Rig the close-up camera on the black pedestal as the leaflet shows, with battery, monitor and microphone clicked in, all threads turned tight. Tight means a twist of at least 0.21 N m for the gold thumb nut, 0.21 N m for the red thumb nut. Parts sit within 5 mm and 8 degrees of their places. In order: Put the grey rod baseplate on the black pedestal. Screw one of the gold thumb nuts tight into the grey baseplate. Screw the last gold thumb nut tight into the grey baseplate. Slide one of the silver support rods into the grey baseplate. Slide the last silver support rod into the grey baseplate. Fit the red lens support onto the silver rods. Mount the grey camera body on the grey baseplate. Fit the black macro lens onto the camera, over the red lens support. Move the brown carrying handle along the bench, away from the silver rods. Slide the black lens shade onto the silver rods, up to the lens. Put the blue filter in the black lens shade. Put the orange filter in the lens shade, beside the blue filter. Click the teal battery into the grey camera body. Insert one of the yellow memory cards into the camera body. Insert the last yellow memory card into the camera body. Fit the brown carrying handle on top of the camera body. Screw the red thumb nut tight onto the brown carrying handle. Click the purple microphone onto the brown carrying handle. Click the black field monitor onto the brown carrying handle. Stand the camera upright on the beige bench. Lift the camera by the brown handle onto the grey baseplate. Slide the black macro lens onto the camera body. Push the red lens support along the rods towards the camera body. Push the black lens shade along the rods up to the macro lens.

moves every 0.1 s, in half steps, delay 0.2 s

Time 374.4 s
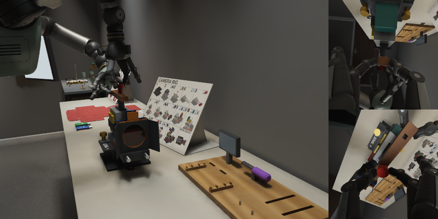C512 R463533520501600496552503585022t500478644i523577645m500518646r477589640e493433462 L454543547532546417593500536019t500520644i523411640m500483645r477421645e364473625

R501500496500492500500t500503499m500496499
R501500496502456501500t500499500m500501500
R500500494500418503500
R500498494500400503500t500499500m500501500e493484496
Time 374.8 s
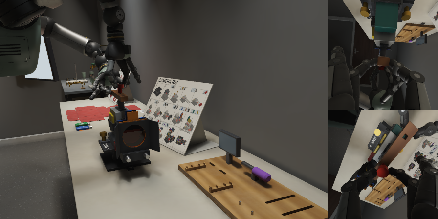C512 R463533520501600496541503591024t500477645i523577645m500519646r477589640e493433461 L454543547532546417593500536019t500520644i523411640m500483645r477421645e364473625

R498496496502396504500
R497498497502396504500t500497500i500502499m500503500r500501499
R497498497503396503500t500496500e494486495
R498498496503396503500t500498500i500503499m500503500r500502499
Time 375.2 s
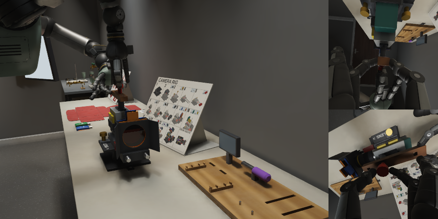C512 R463533520500600497475503597027t500476645i523577645m500521646r477589640e492430460 L454543547532546417593500536019t500520644i523411640m500483645r477421645e364473625

R498498496502396501500i500513493m500502500r500507495
R498498496502396501500i500517491m500502500r500509493e490484499
R500498497502398501500i500516490r500508494
R500498497500396500500i500512491r500507494
